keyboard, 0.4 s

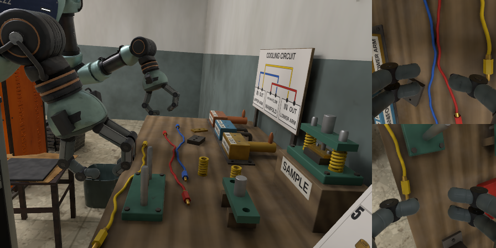R -115 206 399, 41 91 11, 91 -40 -11, 30, tips 0 -25 129, 12 23 130, -12 23 130. L -60 206 876, 37 91 -21, -91 40 10, 30, tips 0 25 130, 12 -23 130, -12 -23 130. Base. Camera 339, 2 26 96, 100 -7 0

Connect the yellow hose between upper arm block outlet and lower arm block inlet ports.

R> a9 f33 w4 k3 e1 j12 x1 L> a38 f34 w3 i5 q5 j11
